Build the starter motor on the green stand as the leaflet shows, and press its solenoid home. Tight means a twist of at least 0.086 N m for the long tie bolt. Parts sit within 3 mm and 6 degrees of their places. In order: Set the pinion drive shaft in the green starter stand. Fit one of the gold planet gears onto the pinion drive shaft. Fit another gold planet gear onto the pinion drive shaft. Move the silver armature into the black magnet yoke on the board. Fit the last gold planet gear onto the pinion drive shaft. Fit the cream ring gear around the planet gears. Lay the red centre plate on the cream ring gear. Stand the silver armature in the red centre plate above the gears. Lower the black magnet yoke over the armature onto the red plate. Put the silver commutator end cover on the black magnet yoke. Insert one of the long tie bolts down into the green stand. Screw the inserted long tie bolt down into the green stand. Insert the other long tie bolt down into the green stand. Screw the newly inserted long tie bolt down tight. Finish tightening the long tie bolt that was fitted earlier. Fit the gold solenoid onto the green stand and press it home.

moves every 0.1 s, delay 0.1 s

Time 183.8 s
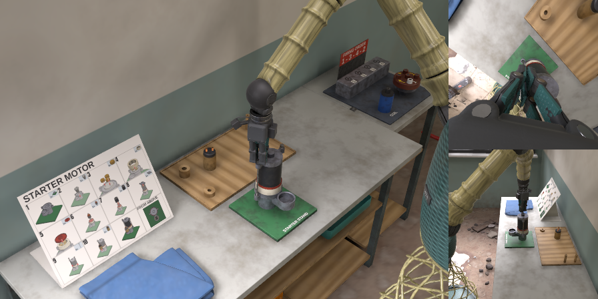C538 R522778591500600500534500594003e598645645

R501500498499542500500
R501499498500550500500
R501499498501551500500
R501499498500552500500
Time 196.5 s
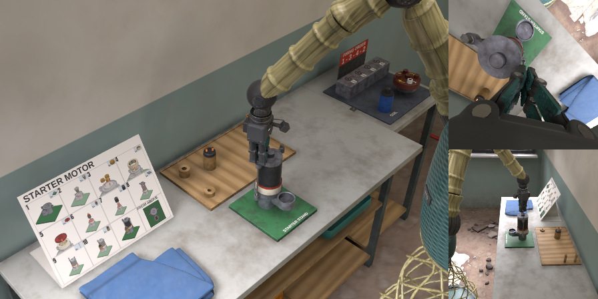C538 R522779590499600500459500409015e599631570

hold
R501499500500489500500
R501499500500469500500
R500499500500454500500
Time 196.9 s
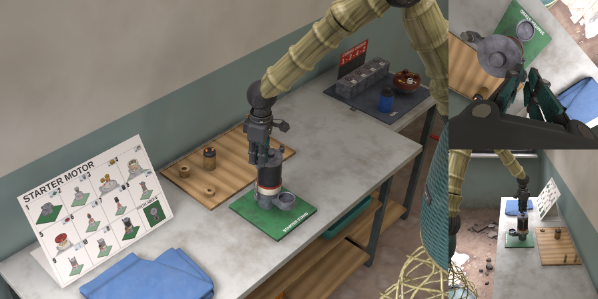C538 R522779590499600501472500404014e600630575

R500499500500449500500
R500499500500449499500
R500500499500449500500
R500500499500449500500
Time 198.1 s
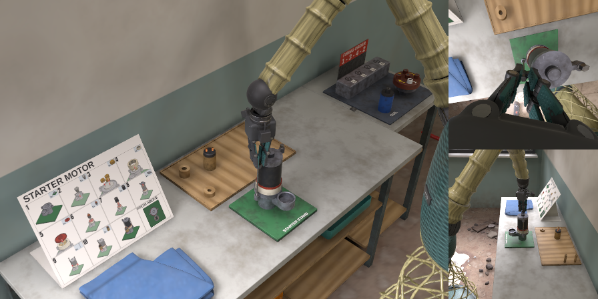C538 R522778590499600500588501547014e599639634

R500500500500449500500
R500500500500459500500
R501500500500480500500
R501500499500495500500
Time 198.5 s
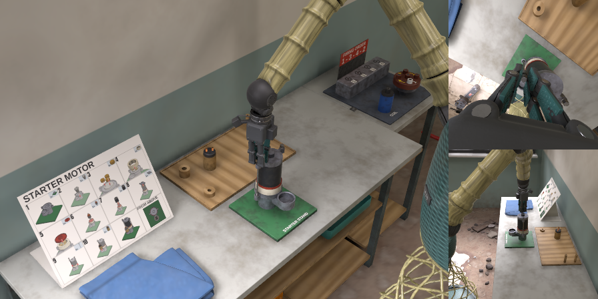C538 R522779591499600500541501591014e598646647

hold
R500500499500500500486
hold
hold
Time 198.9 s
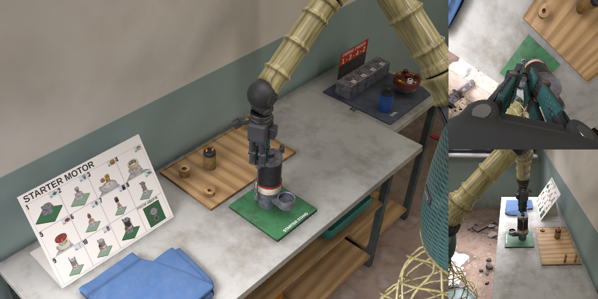C538 R522779591499600500539501592006e598646647

R501499498
R501499498500510499500
R501499498500531499500
R501499498500546500500
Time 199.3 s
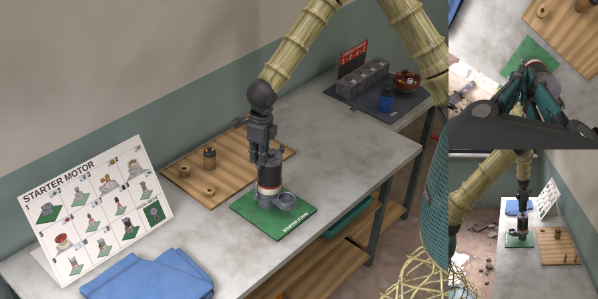C538 R522779591500600500550500586003e598643642

R501499498500550500500
R501499498500551500500
R501499498500552500500
R501498498501552500500
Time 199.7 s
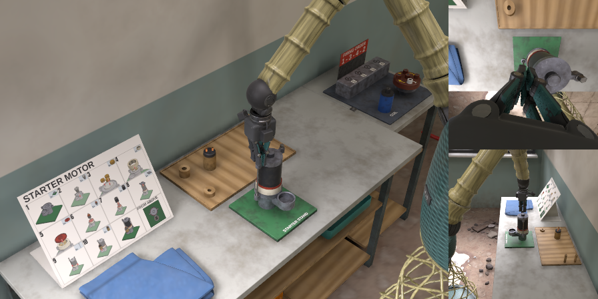C538 R522779591499600499596501528003e599635625

R500498498501551500500
R500498498500551500500
R500498498500551500500
R500498499501552500500
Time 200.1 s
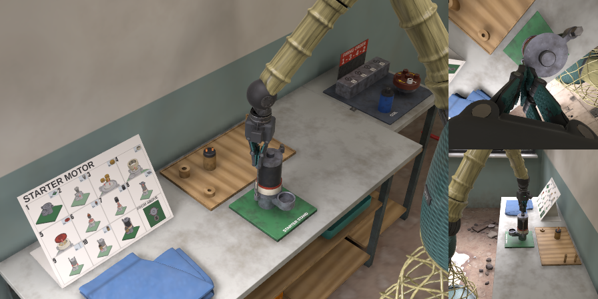C538 R522779591499600499588500453003e600630606

R500498499501552500500
R500498498500551500500
R500498499500551500500e500499450
R500498499500551500500
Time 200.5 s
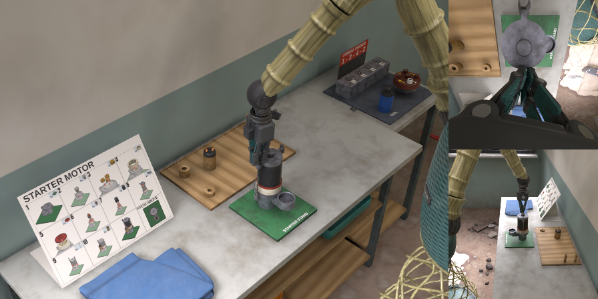C538 R522779591499600499529500404003e600629587

R500497498501551500500
R500497499501541500500
R500497499501520500500
R500497499500505500500
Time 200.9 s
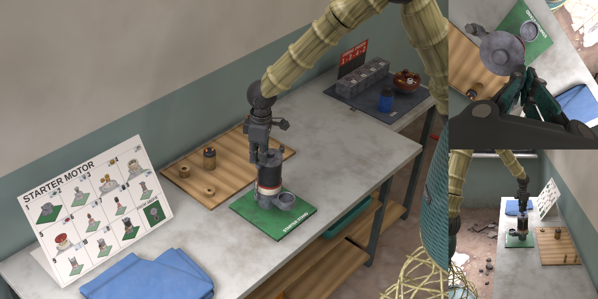C538 R522779591499600500465500406003e599631572

hold
hold
R500497499500499500510
R500497499500500500508
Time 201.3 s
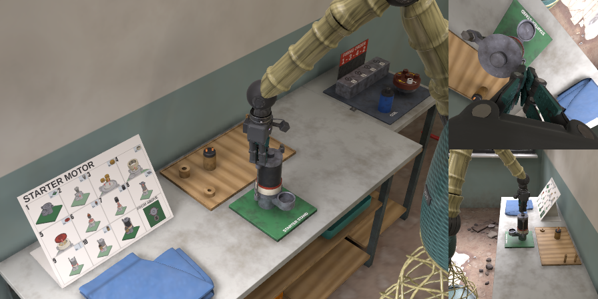C538 R522779591500600500463500407003e600631571

R500498499
hold
R500501500500489500500
R501500500500469500500
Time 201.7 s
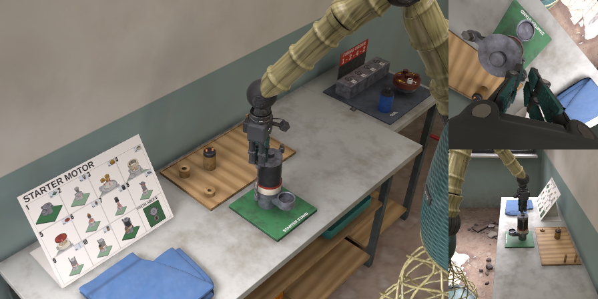C538 R522779590499600500465500406014e600630573

R501500500500454500500
R500500501500449500500
R500500500500449500500
R500500499500449500500
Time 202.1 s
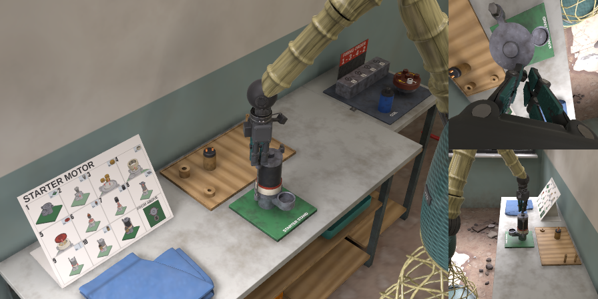C538 R522779590499600500532500405014e600629592

R501500499500449500500
R500500500500449500500
R500500500500449500500
R500500499500449500500
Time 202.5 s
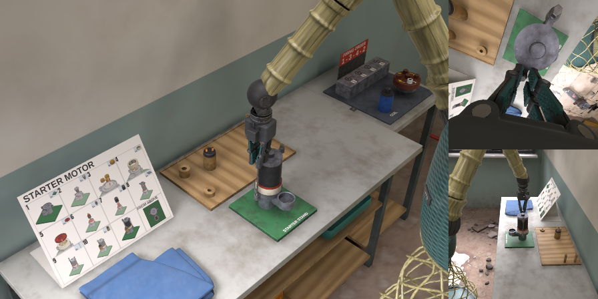C538 R522779590499600500590501456014e600631612

R500500499500449500500e499511540
R500500500500449500500
R501500500500449500500
R501501500500449500500
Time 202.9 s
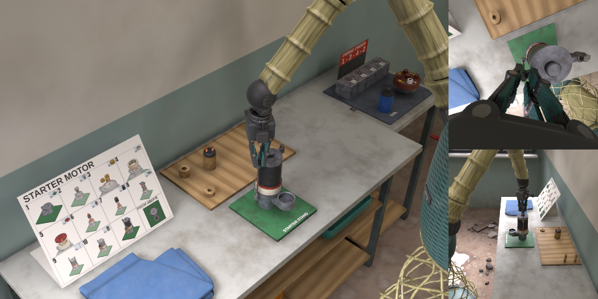C538 R522779590499600500595501532014e599637630

R500500500500449500500
R500500499500449500500
R500500499500459500500
R500500500500480500500
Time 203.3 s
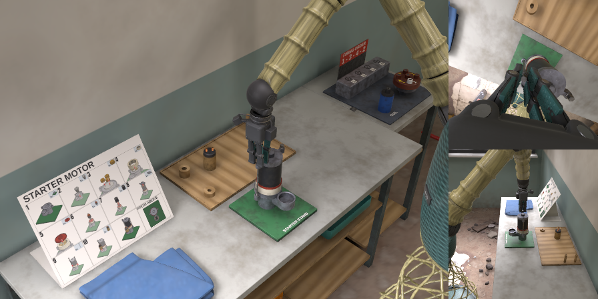C538 R522779590499600500546501589014e598646647

R500500499500495500500
hold
hold
R500500500500500500486
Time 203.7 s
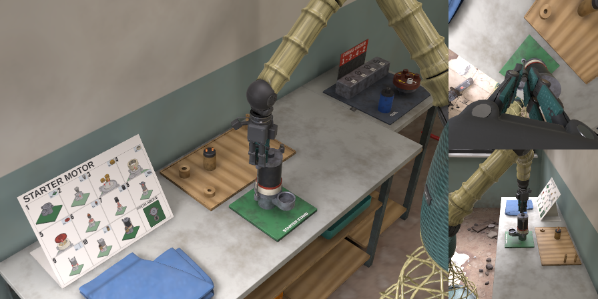C538 R522779590499600500536500593014e598647647

hold
hold
R501499498
R501499498500511500500
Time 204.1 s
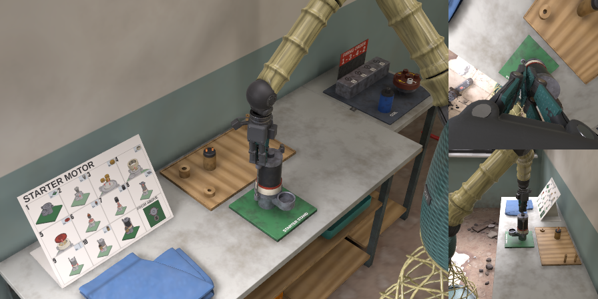C538 R522779591499600500536500593003e598647647

R501499498500533500500
R501499498500549500500
R501498498500554500500
R501498498500555500500
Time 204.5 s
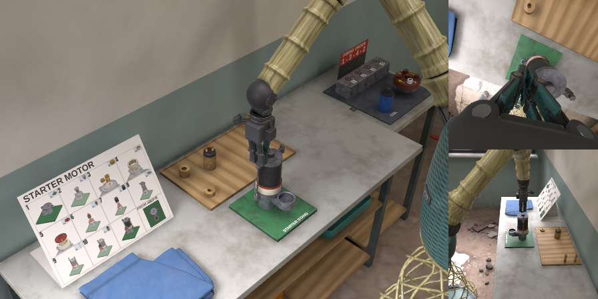C538 R522779591499600499578501562003e599639634

R501498498500556500500
R500498498500556500500
R500498498501555500500
R500498498501554500500
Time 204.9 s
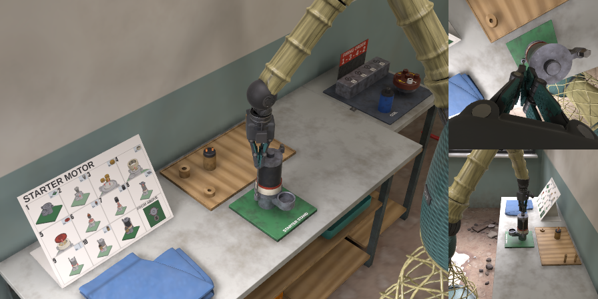C538 R522779591499600499599501484003e600632614

R500498498500553500500
R500498499500547500500
R500498499500537500500
R500498499501526500500
